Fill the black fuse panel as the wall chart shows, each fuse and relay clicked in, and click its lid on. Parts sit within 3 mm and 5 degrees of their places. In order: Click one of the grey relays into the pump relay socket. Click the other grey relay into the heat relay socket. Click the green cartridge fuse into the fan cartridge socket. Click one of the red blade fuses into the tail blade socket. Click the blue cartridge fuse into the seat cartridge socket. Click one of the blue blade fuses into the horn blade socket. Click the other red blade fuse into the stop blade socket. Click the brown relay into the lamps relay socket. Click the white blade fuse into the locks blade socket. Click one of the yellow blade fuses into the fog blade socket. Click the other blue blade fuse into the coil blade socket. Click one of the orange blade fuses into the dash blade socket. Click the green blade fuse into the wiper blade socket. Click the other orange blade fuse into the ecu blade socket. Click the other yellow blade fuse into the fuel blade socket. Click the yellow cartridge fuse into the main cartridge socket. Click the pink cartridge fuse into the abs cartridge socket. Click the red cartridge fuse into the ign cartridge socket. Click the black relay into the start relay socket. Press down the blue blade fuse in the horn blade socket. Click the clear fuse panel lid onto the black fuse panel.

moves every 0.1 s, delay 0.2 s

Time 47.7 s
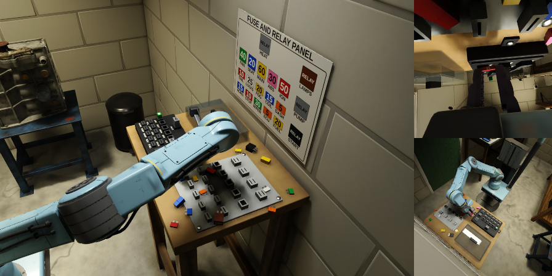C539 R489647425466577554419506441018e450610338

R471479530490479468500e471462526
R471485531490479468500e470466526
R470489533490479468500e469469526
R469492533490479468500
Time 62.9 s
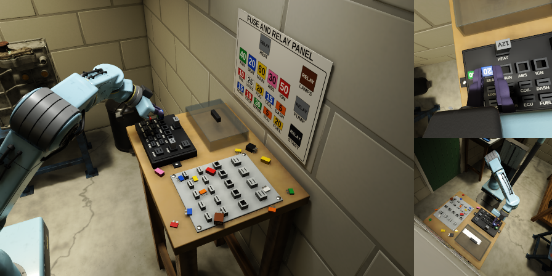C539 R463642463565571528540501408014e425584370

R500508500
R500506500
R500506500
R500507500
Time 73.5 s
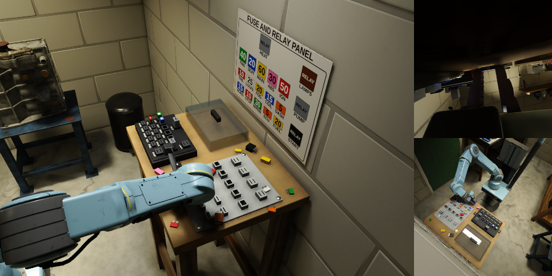C539 R470660401452564561422501438018e438597319

R497481509497494490500
R493480517495488481500
R487480529494484474500
R484484538493481470500
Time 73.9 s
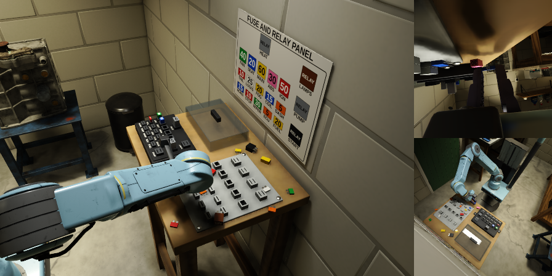C539 R469654403455570556426506433018e436594321

R482487545492480469500
R481489547492481469500e475475542
R482491547493482469500
R482492547493481469500
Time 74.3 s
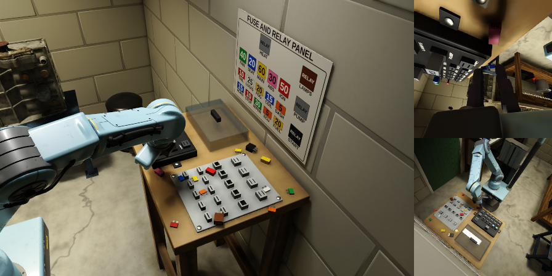C539 R462648420478590537455524414018e426581337

R481493548492481469500
R482494548492482470500
R482495548493481469500e475493541
R483496546493481469500e477497538
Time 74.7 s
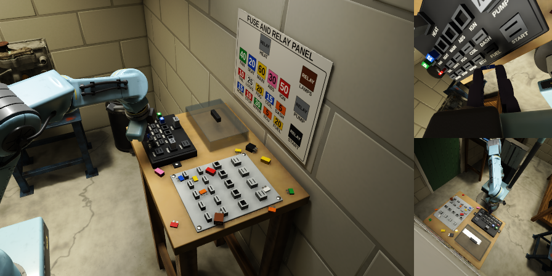C539 R455645438508596526489527404018e415573355

R485498541493482470500e479499536
R487500537493483472500
R492505524495488479500
R497510512497493487500
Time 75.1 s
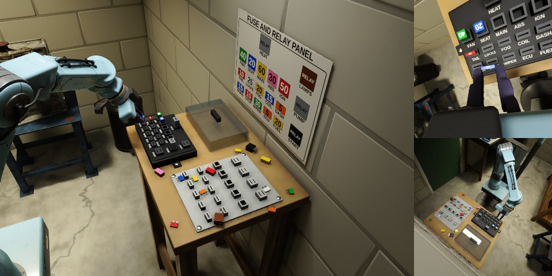C539 R447643460547585524530510405018e405571372

R501508502499497495500
hold
R500500499500500500500
R500500500
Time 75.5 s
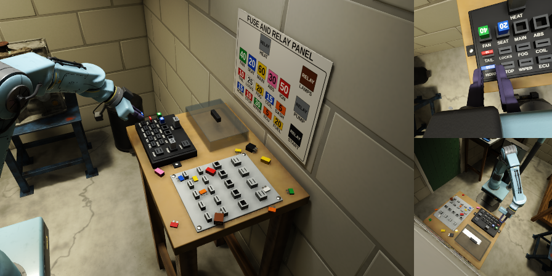C539 R446646464558577526540501408018e401572379

hold
R501504500
R500508500
R500509500
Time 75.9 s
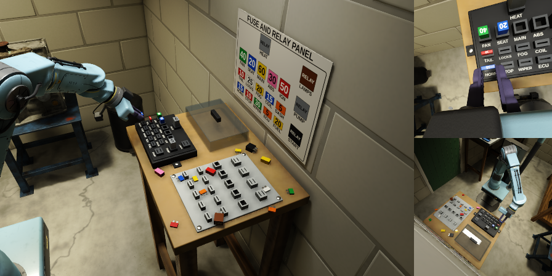C539 R446646464558577526540501408018e401572379

R500508500
R500507500
R500506500
R500505500
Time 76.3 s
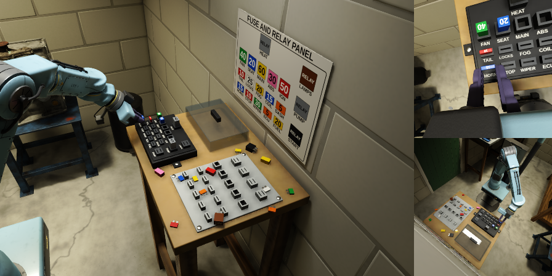C539 R446649464558577526540501408018e402573380

R500506500
R500507500
hold
hold
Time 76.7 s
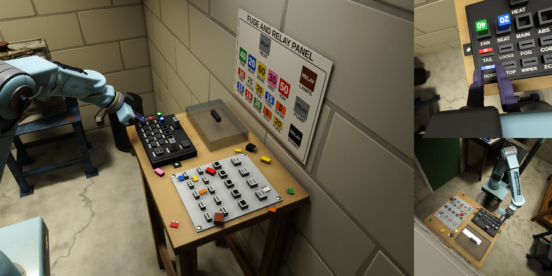C539 R446650464560576526540500408018e402573381

R500502500
R500499500
R499498499
R498498499
R498501499
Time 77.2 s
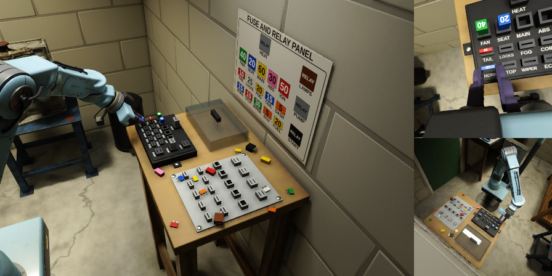C539 R446650464559577526540500408018e402573381

R500504500
R500505500
R500506500
R500506500
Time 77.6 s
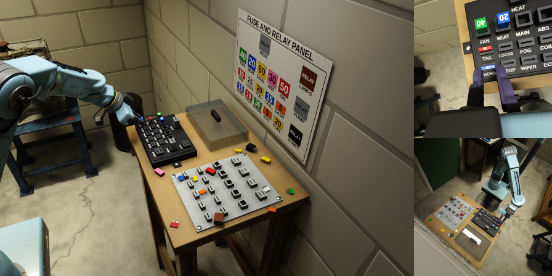C539 R445650464558577526540501408018e402573380

hold
hold
R500508500
R500511500499500502500
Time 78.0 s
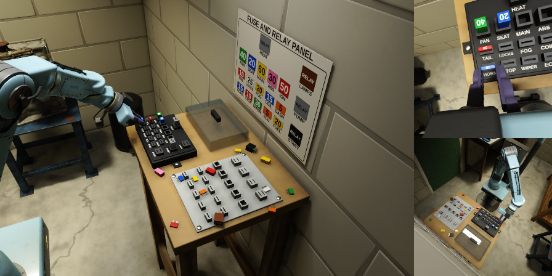C539 R445650464559576526540500408018e402573381

R500514500
R500516500499500503500
R500518500498500504500
R500520500498500505500
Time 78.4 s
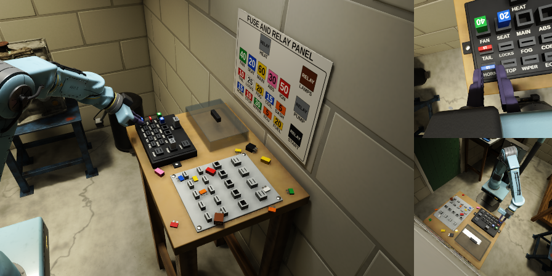C539 R445651464560575526540500408018e402573381

R501517500
hold
R501512500499500503500
R501507500
R501504500499500502500
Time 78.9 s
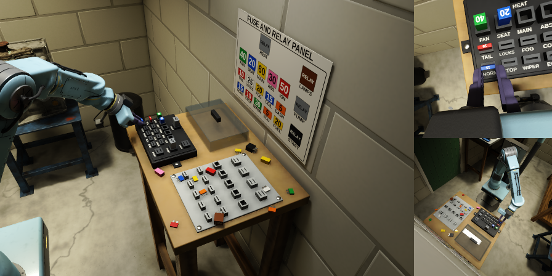C539 R445652464559576526540500408018e402573382

R501501500500501501500
R501500500
hold
R500500500500500500500
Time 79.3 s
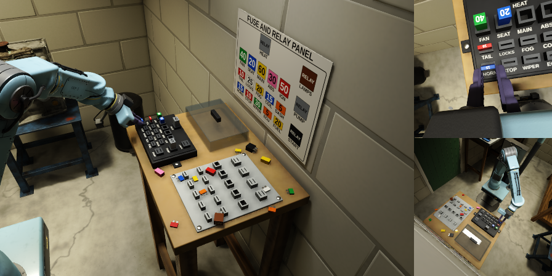C539 R445652464559577526540500408018e402573381

hold
R500500500500500500510
R501500500500500500505
hold
hold
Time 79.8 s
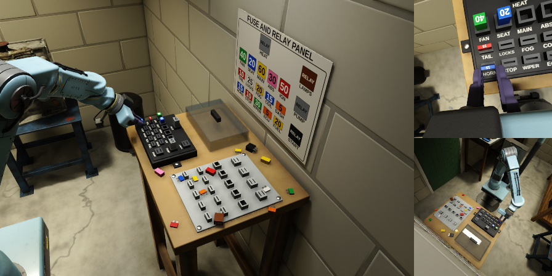C539 R445652464558577525540500408018e402573381

hold
hold
R497492499
R495484498501501501500
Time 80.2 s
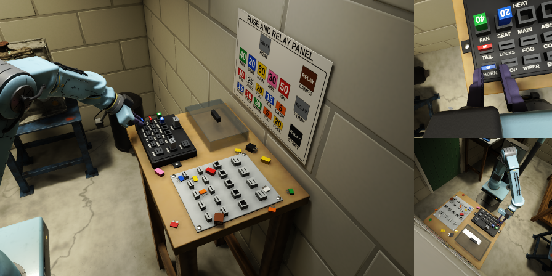C539 R445652464558577526540500408023e402573381

R497485491503507509500
R503494482505514519503
R510498469507520524500e516498473
R514499458508524526500
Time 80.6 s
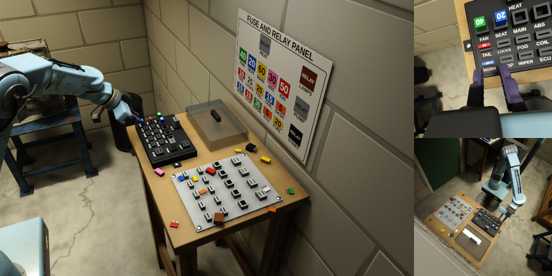C539 R444647463555580525536504407023e401571378

R518500451508526524500
R520500448507527522500
R521501446507527519500
R522501446507527516500
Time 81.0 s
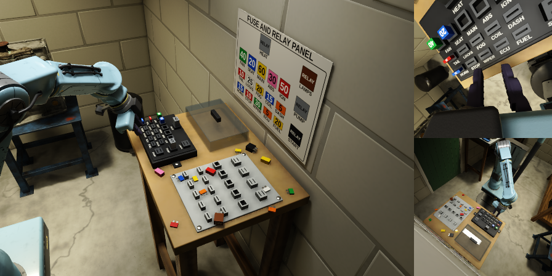C539 R448646449534592520504520402026e406570365

R523501445507527514500e500497467
R524501446507527512500e500498468
R524503445508528511500
R524503447510527511500
